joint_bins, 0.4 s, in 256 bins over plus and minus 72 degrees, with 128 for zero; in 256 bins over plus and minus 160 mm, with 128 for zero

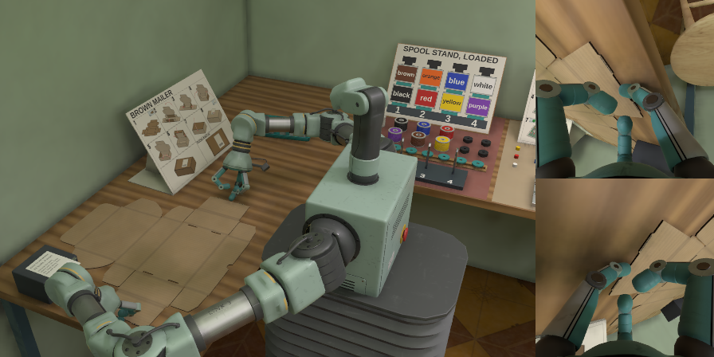R joints 67 55 -67 89 -106 94 90, 516 -269 812, 0 48 -88, 0 88 48, 10, tips 0 1 146, 17 9 108, -16 10 108. L joints 72 59 -75 86 -100 91 86, 511 306 813, 0 -48 -88, 0 88 -48, 9, tips 0 0 147, 16 -9 108, -16 -10 108. Torso joints 267. Base. Camera -234 1002 1817, 37 -76 -54, -90 -43 -1

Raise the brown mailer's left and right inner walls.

129 127 128 129 127 128 130 20 128 127 128 128 128 128 128 128 128 129 127 128 129 127 128 130 20 128 129 128 128 128 128 128 128 128 128 128 128 128
